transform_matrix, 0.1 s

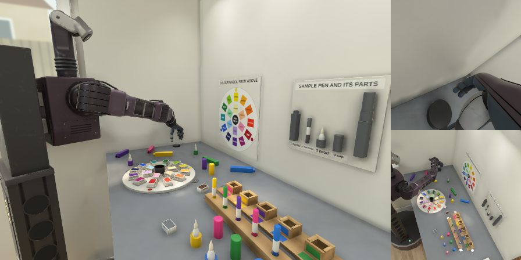R 654 91 49, 0 0 -100, 100 3 0, 63, tips 12 1 105, 20 77 106, 5 77 105, -8 34 55, -18 33 50. Base. Camera -195 -814 349, 74 65 -19, 66 -75 -1
matrix: -0.030 1.000 0.000 0.654 1.000 0.030 0.003 0.091 0.003 0.000 -1.000 0.049; gripper: 0.063; thumb: 0.012 0.001 0.105; index: 0.020 0.077 0.106; middle: 0.005 0.077 0.105; ring: -0.008 0.034 0.055; little: -0.018 0.033 0.050
base: 0.000 0.000 0.000

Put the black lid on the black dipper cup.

matrix: -0.032 0.999 0.001 0.654 0.999 0.032 0.000 0.091 0.000 0.001 -1.000 0.048; middle: 0.005 0.078 0.105; ring: -0.009 0.034 0.055
